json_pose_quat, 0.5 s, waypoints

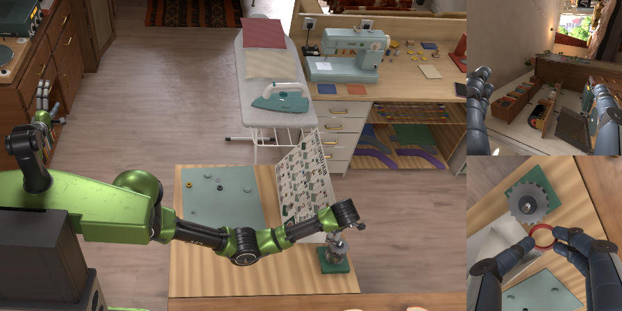R 243 -866 941, 0 1 -100, -92 39 0, 22, tips 0 -20 145, 12 18 146, -12 19 147. L 643 220 1176, 95 0 32, 32 0 -95, 126, tips 0 75 145, 12 -74 147, -12 -74 147. Base. Camera -622 -440 2203, 70 -3 -71, 3 -100 7
{"right": {"position": [0.243, -0.866, 0.941], "rotation": [0.004, -0.552, 0.834, 0.004], "gripper": 0.022, "thumb": [0.000, -0.020, 0.145], "index": [0.012, 0.018, 0.146], "middle": [-0.012, 0.019, 0.147]}, "left": {"position": [0.643, 0.220, 1.176], "rotation": [0.574, -0.412, 0.413, -0.575], "gripper": 0.126, "thumb": [0.000, 0.075, 0.145], "index": [0.012, -0.074, 0.147], "middle": [-0.012, -0.074, 0.147]}, "base": [0.000, 0.000, 0.000]}

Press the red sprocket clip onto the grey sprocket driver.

{"right": {"position": [0.251, -0.910, 0.913], "rotation": [0.002, -0.532, 0.846, -0.001], "gripper": 0.007, "thumb": [0.000, -0.014, 0.144], "index": [0.012, 0.014, 0.145], "middle": [-0.012, 0.013, 0.145]}, "left": {"position": [0.642, 0.220, 1.176], "rotation": [0.574, -0.412, 0.412, -0.575]}}
